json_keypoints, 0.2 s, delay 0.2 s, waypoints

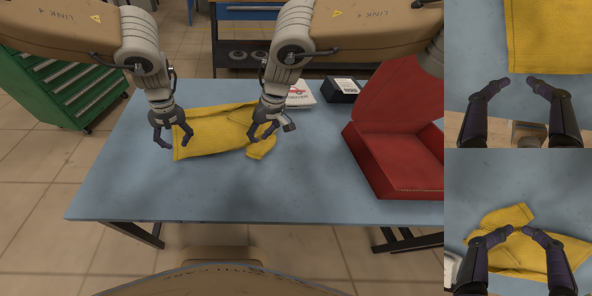R 458 -122 81, 5 1 -100, -43 90 -1, 13, tips 0 -16 145, 0 14 145. L 438 143 74, 0 0 -100, 23 -97 0, 27, tips 0 23 146, 0 -21 146. Base. Head 0 52. Camera 105 0 484, 61 0 -79, 0 -100 0
{"right": {"points": [451.6, -123.2, 200.5, 465.1, -136.6, 80.9, 450.9, -107.0, 80.5], "thumb": [0.0, -15.7, 144.6], "index": [0.0, 13.7, 144.6]}, "left": {"points": [438.4, 142.5, 194.0, 443.4, 119.6, 73.9, 432.7, 165.8, 74.1], "thumb": [0.0, 22.5, 145.9], "index": [0.0, -21.5, 146.3]}, "base": [0.0, 0.0, 0.000], "head": [-0.001, 0.907]}

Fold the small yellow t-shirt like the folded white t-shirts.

{"right": {"points": [471.5, -119.5, 198.0, 496.5, -136.3, 80.0, 481.8, -97.1, 78.7], "thumb": [0.0, -19.9, 146.2], "index": [0.0, 19.1, 146.6]}, "left": {"points": [439.2, 140.6, 184.3, 444.7, 117.6, 64.3, 433.5, 163.9, 64.4], "thumb": [0.0, 22.9, 145.9], "index": [0.0, -21.6, 146.2]}, "base": [-0.4, -0.1, 0.000]}
